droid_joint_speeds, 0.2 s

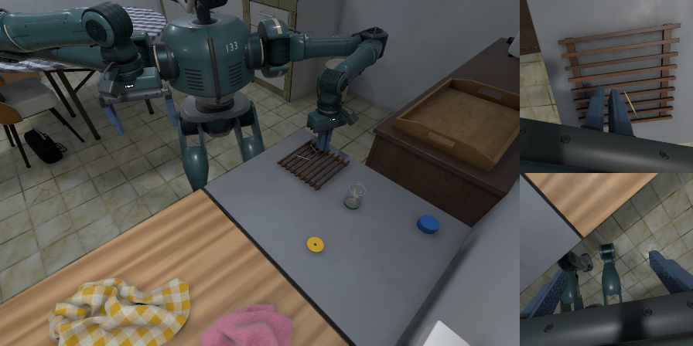R joints 133 47 -104 111 -57 97 -118, 372 -188 257, 0 0 -100, 0 -100 0, 110. L joints 101 77 -101 131 -92 86 -118, 347 297 69, 8 1 -100, 14 -99 1, 7. Torso joints 256. Base. Camera 922 -56 602, -68 17 -71, 25 97 -1

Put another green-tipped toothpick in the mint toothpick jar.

[0.00, 0.00, 0.00, 0.00, 0.00, 0.00, 0.00, 0.00, -0.04, 0.00, 0.00, -0.01, 0.22, 0.13, -0.13, 0.92, 0.000, 0.000, 0.000, 0.00]
